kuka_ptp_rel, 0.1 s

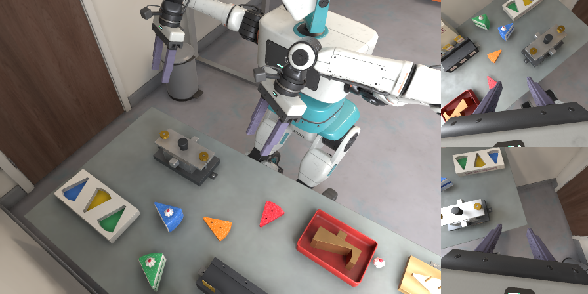R joints 122 70 -85 120 -82 105 64, 412 -327 194, 36 -9 -93, -23 -97 0, 70. L joints 139 39 -104 118 -67 76 55, 410 103 194, 35 -14 -93, -35 -94 0, 70. Torso joints 213. Camera 833 434 832, -41 -47 -78, -72 70 -5

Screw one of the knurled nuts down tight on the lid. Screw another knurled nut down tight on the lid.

END
